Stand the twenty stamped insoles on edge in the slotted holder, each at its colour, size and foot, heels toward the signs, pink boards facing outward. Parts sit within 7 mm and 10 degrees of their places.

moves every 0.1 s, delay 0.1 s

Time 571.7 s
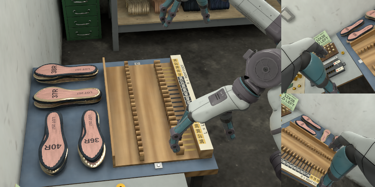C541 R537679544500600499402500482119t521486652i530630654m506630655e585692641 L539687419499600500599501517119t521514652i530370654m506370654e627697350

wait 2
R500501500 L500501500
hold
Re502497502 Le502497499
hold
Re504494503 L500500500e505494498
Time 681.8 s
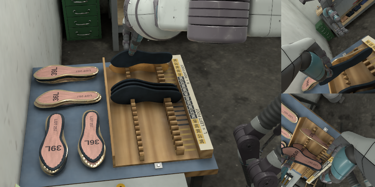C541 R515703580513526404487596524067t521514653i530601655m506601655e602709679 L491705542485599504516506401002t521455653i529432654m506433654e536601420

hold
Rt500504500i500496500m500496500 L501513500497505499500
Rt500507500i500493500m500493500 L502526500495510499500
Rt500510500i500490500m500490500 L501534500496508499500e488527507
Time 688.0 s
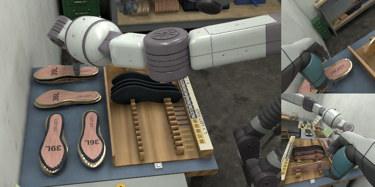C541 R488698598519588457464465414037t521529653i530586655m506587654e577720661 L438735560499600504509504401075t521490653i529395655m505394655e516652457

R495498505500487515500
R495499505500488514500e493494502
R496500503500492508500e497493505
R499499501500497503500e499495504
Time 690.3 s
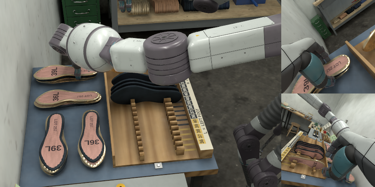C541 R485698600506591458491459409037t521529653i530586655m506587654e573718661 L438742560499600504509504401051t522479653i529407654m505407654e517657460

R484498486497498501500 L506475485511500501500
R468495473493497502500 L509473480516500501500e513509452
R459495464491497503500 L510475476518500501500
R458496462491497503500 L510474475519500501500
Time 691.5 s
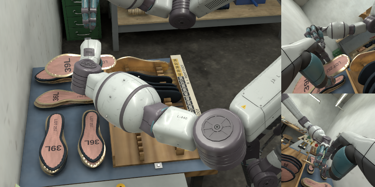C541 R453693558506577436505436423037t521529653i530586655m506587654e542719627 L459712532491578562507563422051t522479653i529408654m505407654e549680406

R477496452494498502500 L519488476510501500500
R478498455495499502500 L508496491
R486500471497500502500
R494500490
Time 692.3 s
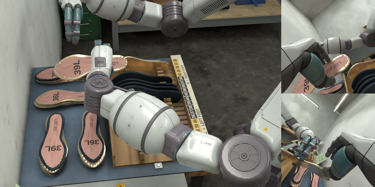C541 R443691534505571430509430430037t521529653i530586655m506587654e532717610 L468707522491568573506573432051t522479653i529408654m505407654e561689399

R499501500 L499501499
hold
hold
L500500500
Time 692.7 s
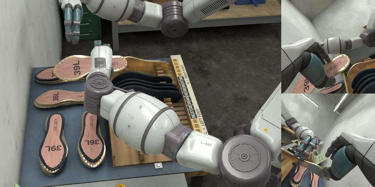C541 R443691534505571430509430430037t521529653i530586655m506587654e532717610 L468707522491568573506573432051t522479653i529408654m505407654e561689398

hold
R500501500
R500506495500500499500t500503500i500496500m500497500
R500516487500500497500t500504500i500495500m500496500
R500522481500499496500t500504500i500495500m500496500
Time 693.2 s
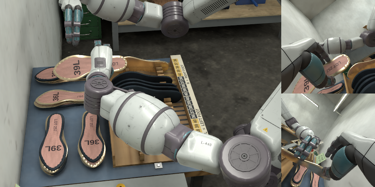C541 R443693533506571430509430430034t522531653i530584655m506585654e533717609 L468707522491568573506573432051t522479653i529408654m505407654e561689399

R500521481t500504500i500495500m500496500
R500516485500500499500i500495500m500496500
R501513488t500503500i500495500m500496500
R501508492t500503500i500494500m500496500
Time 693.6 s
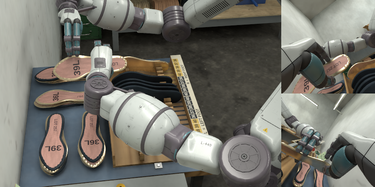C541 R443701526509571430507429430023t522535653i530578655m506580654e534720605 L467707522491568573506573432051t522479653i529408654m505407654e561689399

Rt500503500i500494500m500496500
R500501499t500504500i500494500m500495500
Ri500494500m500495500
Rt499504500i500494500m500495500
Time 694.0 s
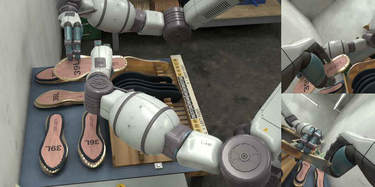C541 R444702524509571430507429430013t522539653i530570655m506574654e534720604 L468707522491568573506573432051t522479653i529408654m505407654e561689399

Rt499504500i500495499m500495500
Rt500504500i500498499m500495500
Rt500499500m500495500
Rt500501500m499500500 Lt500483497i500511498m501506499
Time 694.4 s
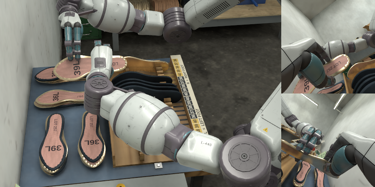C541 R444702524509571430507429430006t521542653i530568655m506568655e534721604 L468707522491568573506573432051t522479653i529408654m505407654e561689399

Rt500507498i500494498m500500499 L500500500501499501500t500494500i500504500m500502500
Rt501515496i500491497m500498498 Lt500501500i500499500m500499500e503505501
Rt502517495i499488496m500496498
Rm500496498 L500497498i500499500
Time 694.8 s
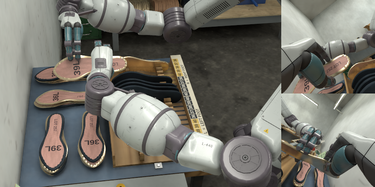C541 R444702524509571430507429430004t521543653i530567655m506568654e534721604 L468707522490567573507574433054t521481654i529406655m506406655e562690399

Ri499488495m500495498 L501489488t501500500i500499500m500499500e507504496
L502479476499500500500t500502500i500497500m500497500e512505492
Rt502516495 L503477463498500500500t500506500i500493500m500493500
L502481455496500499500t500504500
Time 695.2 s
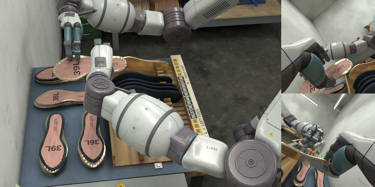C541 R443703524509571430507429430003t521543653i530566654m505567654e534721604 L468702516489568573506573432058t522482653i529404655m505404655e564691397

L500492450493500499500e513478477
R502500498501500500500 L498501449491500498500e511476479
R514500485506500501500 L497506448490500498500e511478481
R529500471511500503500 L497507448490500498500e510480483
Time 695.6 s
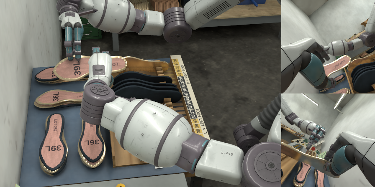C541 R444702524509572431507430429003t521543653i530566654m505567654e535720604 L469699494490575565508566425066t522485653i530399655m505399655e570684388

R538500462514500504500 L498507448490500498500e509481485
R539499461515500505500 L498506448490499498500e509480486
R538499461514500505500 L497506449489499499500
R538501462514499504500 L497508449489500499500
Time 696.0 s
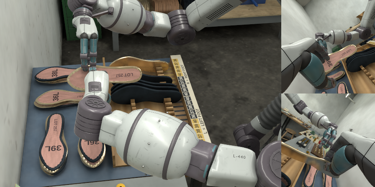C541 R459703509503585447511447416003t521543653i530566654m505567654e538724605 L468703472492584554511555417066t522485653i530399655m505399655e575676382

R538502461514499504500 L497508450489500498500
R537500461514500504500 L497507449489500498500e504484492
R538500461514500504500 L497507449489499498500e503483493
R538500461514499504500 L497506452490499499500e503486494
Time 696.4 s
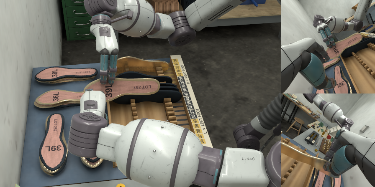C541 R475704495497594465514466407003t521543653i530566654m505567654e537724603 L468706451494591541512542410066t522485653i529399655m505399655e578670378

R538500461514499504500 L498504469e501492497
R538502461513500504500 L499502489497500499500
R537501462513500504500e479481483
R535501465513500504500e473473489 L500500502
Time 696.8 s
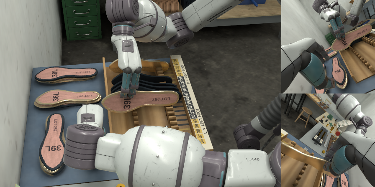C541 R491705480490598485516486402003t521543653i530566654m505567654e533721594 L467708440495594535513535407066t522485653i529399655m505399655e579666377

R522500478508500503500e480478494
hold
R500500500500499499500 L500500500
hold
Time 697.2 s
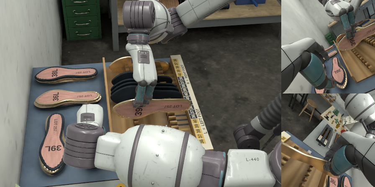C541 R499705473486599495516497401003t521544653i530566654m505567654e526713591 L468708440495594534513534407066t522485653i529399655m505399655e579666377

hold
hold
hold
hold
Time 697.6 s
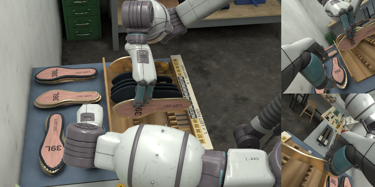C541 R499705473487599495517497401003t521544653i530566654m505567654e526713591 L467708440495594534513534407066t522485653i529399655m505399655e579666377

R500499500 L501499501
hold
hold
hold
R502514498500504500500 Lt500501500i500499500m500499500
